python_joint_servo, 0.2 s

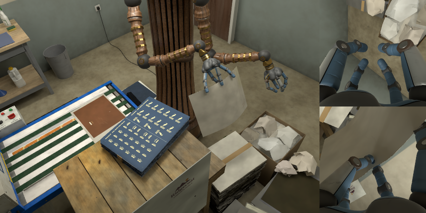R joints -9 40 -70 103 1 -78 48, 544 388 1170, 60 51 -62, 47 40 79, 0, tips 0 -10 182, 115 0 177, 0 8 183, -115 0 177. L joints 36 8 30 104 -1 -76 41, 386 829 987, 26 50 -82, 36 -84 -40, 42, tips 0 31 179, 30 0 179, 0 -30 179, -32 0 179. Torso joints 573. Camera 1834 262 2322, -67 -16 -73, -13 99 -10
right.servo_j([-0.165, 0.692, -1.230, 1.806, 0.017, -1.362, 0.845])
right.gripper.move(0.000)
right.move_thumb(0.000, -0.010, 0.182)
right.move_index(0.115, 0.000, 0.177)
right.move_middle(0.000, 0.008, 0.183)
right.move_ring(-0.115, 0.000, 0.177)
left.servo_j([0.628, 0.147, 0.521, 1.808, -0.026, -1.332, 0.709])
left.gripper.move(0.042)
left.move_thumb(0.000, 0.031, 0.179)
left.move_index(0.030, 0.000, 0.179)
left.move_middle(0.000, -0.030, 0.179)
left.move_ring(-0.032, 0.000, 0.179)
torso.move(0.573)

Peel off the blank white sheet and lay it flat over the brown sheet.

right.servo_j([-0.151, 0.723, -1.209, 1.876, 0.070, -1.413, 0.802])
right.move_thumb(0.000, 0.008, 0.171)
right.move_index(0.116, 0.000, 0.177)
right.move_middle(0.000, -0.019, 0.168)
right.move_ring(-0.116, 0.000, 0.177)
left.move_ring(-0.031, 0.000, 0.179)
